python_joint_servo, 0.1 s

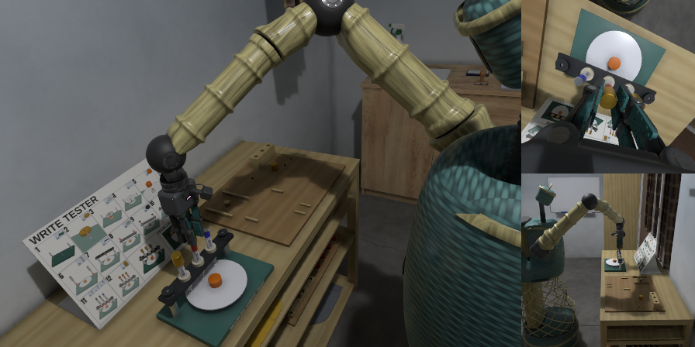R joints 135 3 47 95 -39 -59 53, 695 135 205, 0 0 -100, -11 99 0, 23. Torso joints 541. Base. Camera 105 595 794, 51 -68 -53, -84 -52 -13
arm.servo_j([2.358, 0.047, 0.825, 1.660, -0.687, -1.024, 0.924])
arm.gripper.move(0.023)
torso.move(0.541)
base.move(0.000, 0.000, 0.000)

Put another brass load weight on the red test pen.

arm.servo_j([2.354, 0.045, 0.822, 1.662, -0.689, -1.016, 0.926])
arm.gripper.move(0.000)
